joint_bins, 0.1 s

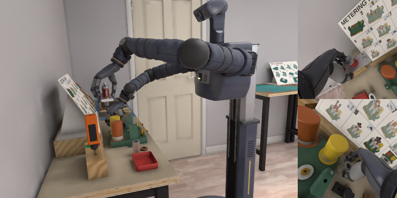R joints 69 46 -86 103 41 -62 62, 582 -174 49, -1 0 -100, 99 10 -1, 28, tips 15 25 124, 24 68 125, 6 68 125, -10 40 66, -21 39 60. L joints 99 32 -87 93 66 -80 63, 625 106 273, 0 0 -100, -100 -1 0, 38, tips 15 -20 124, 21 -73 126, 4 -74 125, -12 -74 122, -28 -70 109. Torso joints 736. Base. Camera 644 990 426, -22 -95 -20, -97 23 -5

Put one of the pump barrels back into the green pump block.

128 128 128 128 128 128 128 62 128 127 128 128 129 128 128 127 128 128 128 128 128 128 128 128 128 128 128 128 128 128 62 128 128 128 128 128 128 128 128 128 128 128 128 128 128 128 128 128 128 128
